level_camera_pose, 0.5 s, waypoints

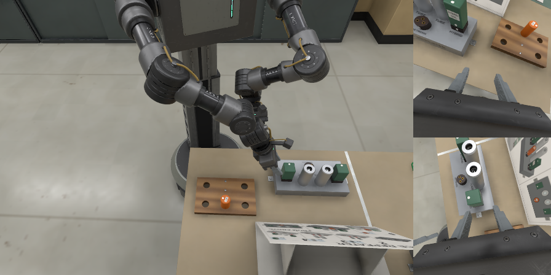R 224 815 505, 50 86 -3, -6 -1 -100, 49. L 165 873 669, 7 77 -64, -99 0 -11, 58. Camera 967, -3 79 62, 100 4 0
R556704376550586497494499400049 L541718417507577436401500489058

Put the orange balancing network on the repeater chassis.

R517696350550586497495500400049 L525718386501577436400500498058
